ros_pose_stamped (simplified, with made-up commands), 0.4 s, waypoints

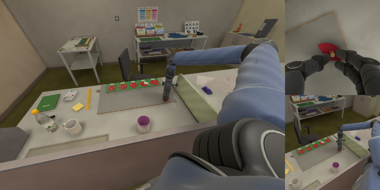R 607 -634 41, -5 5 -100, -66 75 7, 11, tips 0 -17 176, 15 17 178, -15 16 178. Base. Head -34 42. Camera 125 -56 716, 62 -41 -67, -55 -83 0
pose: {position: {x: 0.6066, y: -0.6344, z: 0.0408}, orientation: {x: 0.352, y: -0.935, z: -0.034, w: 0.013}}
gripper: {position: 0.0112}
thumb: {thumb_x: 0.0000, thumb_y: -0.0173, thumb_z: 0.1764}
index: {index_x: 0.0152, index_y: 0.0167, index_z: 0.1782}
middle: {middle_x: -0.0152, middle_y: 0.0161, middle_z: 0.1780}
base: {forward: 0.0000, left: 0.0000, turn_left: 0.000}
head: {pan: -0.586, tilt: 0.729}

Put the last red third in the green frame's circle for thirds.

pose: {position: {x: 0.6068, y: -0.6348, z: 0.0385}, orientation: {x: 0.348, y: -0.937, z: -0.033, w: 0.011}}
gripper: {position: 0.0002}
thumb: {thumb_x: 0.0000, thumb_y: -0.0136, thumb_z: 0.1764}
index: {index_x: 0.0152, index_y: 0.0120, index_z: 0.1778}
middle: {middle_x: -0.0152, middle_y: 0.0083, middle_z: 0.1780}
base: {forward: 0.0000, left: -0.0001, turn_left: 0.000}
head: {pan: -0.583, tilt: 0.727}
